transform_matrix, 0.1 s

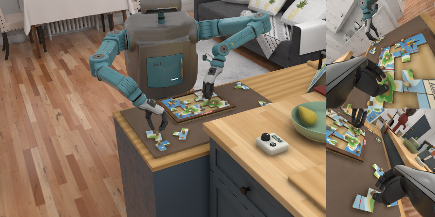R 690 -149 60, 0 0 -100, 34 94 0, 18, tips 15 30 124, 23 63 125, 6 63 125. L 485 148 67, 0 0 -100, -77 64 0, 18, tips 15 -30 124, 24 -63 125, 6 -63 125. Base. Camera 2191 -370 968, -87 15 -48, 20 98 -6
right matrix: -0.939 0.344 0.002 0.690 0.344 0.939 -0.002 -0.149 -0.003 -0.001 -1.000 0.060; gripper: 0.018; thumb: 0.015 0.030 0.124; index: 0.023 0.063 0.125; middle: 0.006 0.063 0.125
left matrix: -0.643 -0.766 0.000 0.485 -0.766 0.643 -0.002 0.148 0.002 -0.001 -1.000 0.067; gripper: 0.018; thumb: 0.015 -0.030 0.124; index: 0.024 -0.063 0.125; middle: 0.006 -0.063 0.125
base: 0.000 0.000 0.000

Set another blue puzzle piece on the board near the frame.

left matrix: -0.643 -0.766 0.000 0.486 -0.766 0.643 -0.002 0.148 0.002 -0.001 -1.000 0.064; index: 0.024 -0.064 0.125; middle: 0.006 -0.064 0.125
